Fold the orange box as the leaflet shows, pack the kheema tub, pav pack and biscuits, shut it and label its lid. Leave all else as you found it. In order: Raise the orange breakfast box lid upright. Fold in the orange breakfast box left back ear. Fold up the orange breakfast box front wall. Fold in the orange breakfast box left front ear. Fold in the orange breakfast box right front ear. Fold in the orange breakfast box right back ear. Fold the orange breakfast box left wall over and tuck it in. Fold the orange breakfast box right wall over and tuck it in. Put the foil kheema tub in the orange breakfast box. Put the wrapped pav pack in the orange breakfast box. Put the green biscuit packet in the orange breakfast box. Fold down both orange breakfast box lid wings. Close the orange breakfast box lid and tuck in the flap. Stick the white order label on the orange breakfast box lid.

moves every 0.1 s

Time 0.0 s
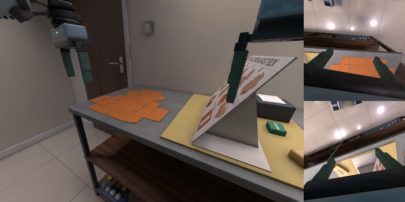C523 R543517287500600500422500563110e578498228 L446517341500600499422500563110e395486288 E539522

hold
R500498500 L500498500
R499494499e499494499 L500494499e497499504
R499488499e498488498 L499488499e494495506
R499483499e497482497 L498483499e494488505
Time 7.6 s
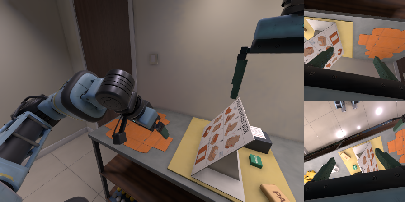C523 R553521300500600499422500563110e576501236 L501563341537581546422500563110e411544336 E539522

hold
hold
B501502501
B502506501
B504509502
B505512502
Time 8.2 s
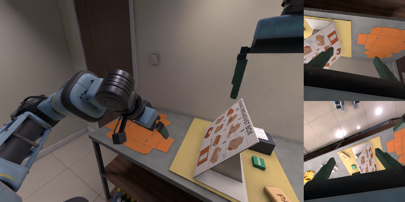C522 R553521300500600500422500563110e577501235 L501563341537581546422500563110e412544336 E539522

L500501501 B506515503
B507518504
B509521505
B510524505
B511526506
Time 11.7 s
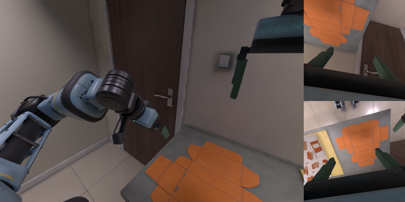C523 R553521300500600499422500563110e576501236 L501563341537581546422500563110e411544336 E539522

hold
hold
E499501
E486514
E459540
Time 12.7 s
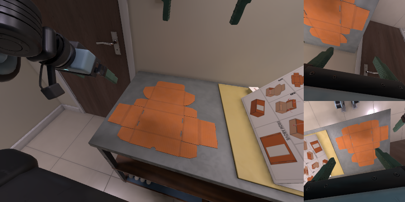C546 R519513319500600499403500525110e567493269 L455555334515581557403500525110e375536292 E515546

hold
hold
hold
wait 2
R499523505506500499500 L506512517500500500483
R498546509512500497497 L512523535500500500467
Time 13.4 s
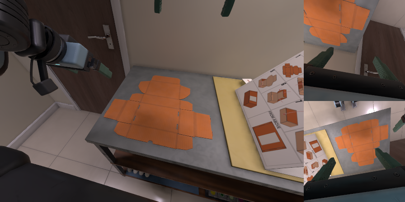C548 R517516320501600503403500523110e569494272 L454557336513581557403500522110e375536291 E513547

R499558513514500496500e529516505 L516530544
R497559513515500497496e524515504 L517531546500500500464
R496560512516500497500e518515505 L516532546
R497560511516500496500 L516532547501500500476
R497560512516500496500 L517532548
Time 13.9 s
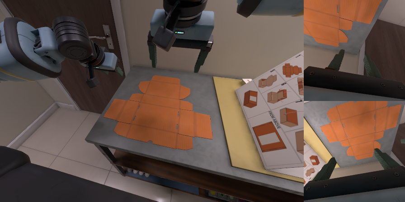C548 R516549327508595532403501523106e581503275 L462574361513581557402500522047e385544301 E513547

R497560512516500496497 L517532548501500500480e526512518
R497559512516499496500 L517532547e527509517
R496559511516499496500 L517531547501500499480
R496559511516500497500e487524514 L517531547
R497559512516500497500e482525514 L517533547500501500487
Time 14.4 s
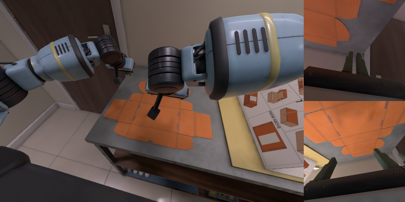C548 R514582333514580558403500523103e578515281 L471591386513581557402500522010e401550310 E513547

R497556511515500496500 L515533542
R498552508513500497497 L512533533
R499546505509500498500e486531510 L507532521
R500539503e489526506 L503532509e509510500
R499525501e494516503 L501523502e504509499
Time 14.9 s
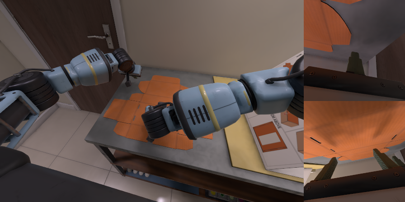C548 R513608337517567572403500523100e569531287 L476609401513581557403500523000e415558314 E513547

hold
L501502499
hold
hold
hold
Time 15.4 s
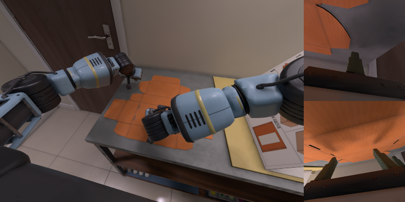C548 R512611337517567572403500523100e568533288 L477611401513581557403500523000e416559314 E513547

R501508499 L500509499
R501516499 L501516498
R500519499 L502518498
R500517500 L502513499
R501515499 L505508498
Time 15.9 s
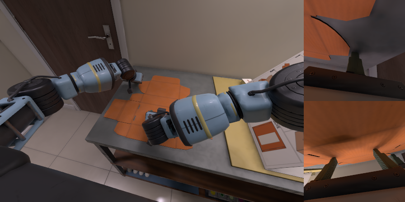C548 R512616337517565574403499523100e568537289 L477618401513580558403500523000e417563314 E513547

L509504498
L510503498499500500500
L508501499
L506497500
L504492501
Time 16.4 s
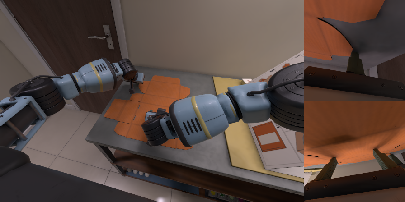C548 R512615337517564575403499523100e567537289 L479617400512581558402499522000e418563314 E513547

R502515498 L507483500
L510477499
L516477498
L518481498
L501489501499500499500e498492501
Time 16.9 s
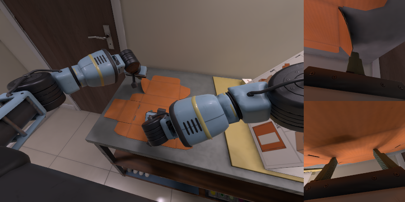C548 R512615337517564575403499523100e567537289 L484606399513581557402500522000e420559316 E513547

L482498504497496497512e488494498
L479503501491485493500
L489504495484475489522
L496504492481471488500
L498504491481470487511
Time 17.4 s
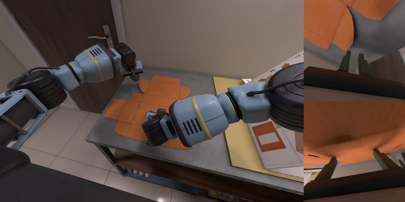C548 R512616337517564575403499523100e567537289 L476607396508591541403517482029e421557316 E513547

L497504491481469487500
L497504491481469487510
L498503491481470487500
L499503491481470488510
L499503491481470488500e510497502
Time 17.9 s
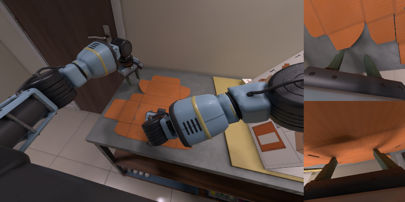C548 R512616337517564575403499523100e567537289 L475609391516598512436520426054e428558317 E513547

L499503491481470487511e505498501
L499502492481470487500
L500502492481470487510
L501502492481470487500
L501504493482472487521
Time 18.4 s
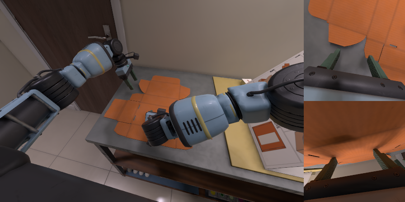C548 R512616337517564575403499523100e567537289 L475609385539592493490497401082e429559317 E513547

L504511492488482483500
L506517490495491480500
L503513494499497486500
hold
hold
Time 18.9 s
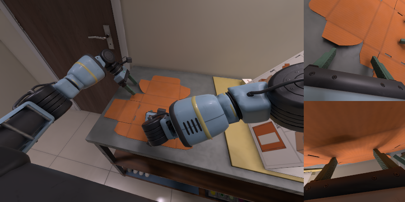C548 R512616337517564575403499523100e567537289 L477614382559580492501490401096e420569313 E513547

L501501501
hold
hold
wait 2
L500502502
L501502503
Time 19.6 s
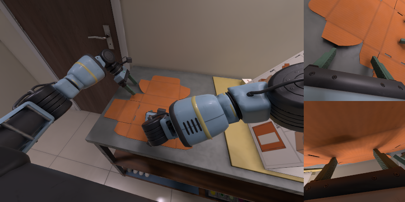C548 R512616337517564575403499523100e567537289 L477614382559581492501490401096e420569313 E513547

L501502503
hold
hold
hold
L502506499
L504509498500500499500
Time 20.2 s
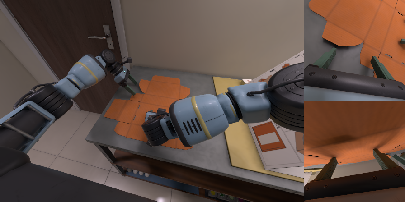C548 R512616337517564575403499523100e567537289 L477615382559581492501490401096e421569313 E513547

L508507498500499495500
L514503498499499489500
L520499496500498481500
L525497495500498477500e493520489
L529497494500499479500
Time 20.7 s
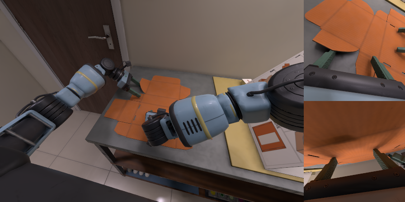C548 R512616337517564575403499523100e567537289 L486615379577563495502490401096e419577310 E513547

L531495493500500484492
L524491487500503487500
L514484481499507489476
R502515497496499500500 L503476481499509492500
L497470485500511493500
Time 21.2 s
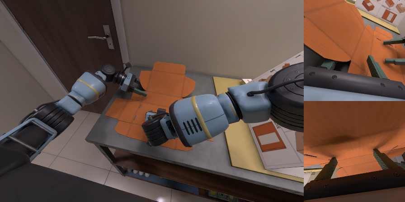C548 R512616337517564575403499523100e568537289 L494608372589544490494489401074e417583306 E513547

L498479491500508496500
L500491498
hold
hold
L498492486499507496488
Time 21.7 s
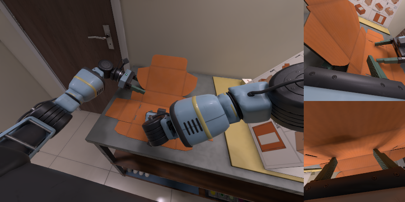C548 R512616337517564575403499522100e568537289 L493602370590541484487489401073e417581307 E513547

L495485471499512493487
L494488463499510495500
L493492463499505498500
L491496463e467510480
L490499465e467507479
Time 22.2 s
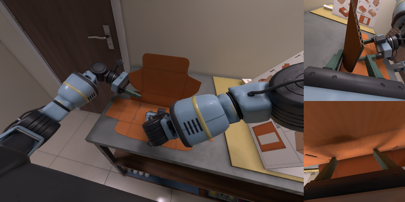C548 R512616337517564575403499522100e568537289 L490596352590534473475490404061e405586300 E513547

L491504467
L492507471
L492509474500501500500
L493509479500501500483
L494497496503499498500
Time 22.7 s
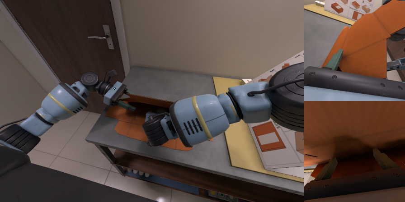C548 R512616337517564575403499522100e567537289 L485598337590534473475490404057e392590289 E513547

L495485512507497495478
L497482518516494493500
L499484517524490491492
L500487516527489490500
L500488516525490491480
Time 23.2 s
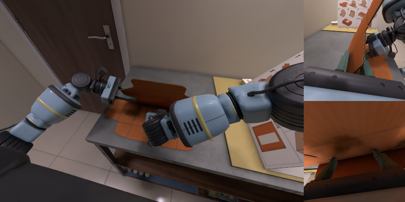C548 R512616337517564575403499522100e568537289 L484590344596526496489526404028e389592284 E513547

L501491514511499497500
L502494512496510504500
L503497510492519508500
L503500507494523509500
L503501505495525508500
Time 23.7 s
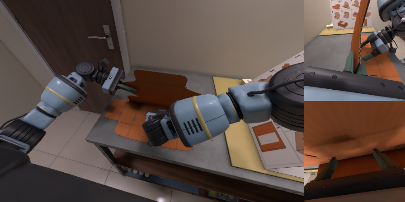C548 R512616337517564575403499522100e568537289 L485587349592531478469527409007e399587296 E513547

L503501505496525508500
L503501505496525508500
L502500505496523508500
L501500503497515505500
L501501503498505503500
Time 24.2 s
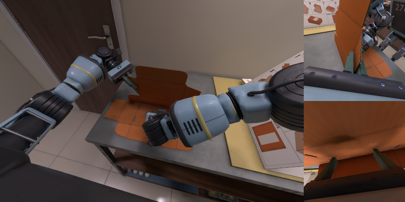C548 R512616337517564575403499522100e567537289 L486586351572538441432516428007e420573312 E513547

L502503509494491502500
L504505516488480502504
L505507520486477502500
L505507520486478503520
L504508517487485503500
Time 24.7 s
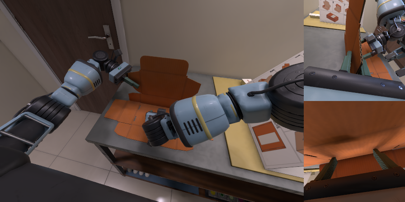C548 R512616337517564575403499522100e568537289 L488588358586531459457498410025e416578309 E513547

L503509513489493503528
L503510511491497503500
L503509510491497503528
R502515499493500500500 L503509510491497503500
R502514499491501501500 L502509510492498503500
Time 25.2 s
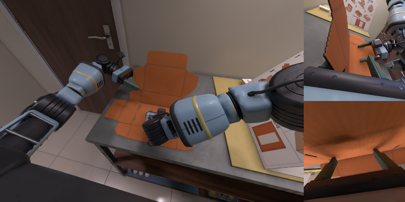C548 R512616337516565574403499522100e568537289 L489592364588528461466478408073e422576311 E513547

R503514499492501501500 L501506507495499502500
L501503503
hold
hold
hold
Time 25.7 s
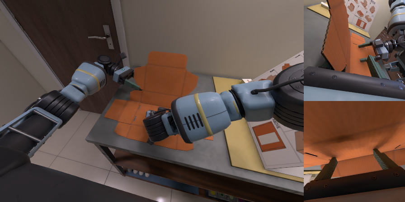C548 R513616337517568571403499523100e569537289 L489593365587528460467474409073e425574312 E513547

R503513499484501503500e507499499 L487507507497496504496
R503512498471502506500e513498498 L476513511497493508488
R504512499466502508500e512504499 L479518506507497512500
R504512498466502508500 L490521497518502516496e472502493
R504513498467502508500 L494524494522504519500
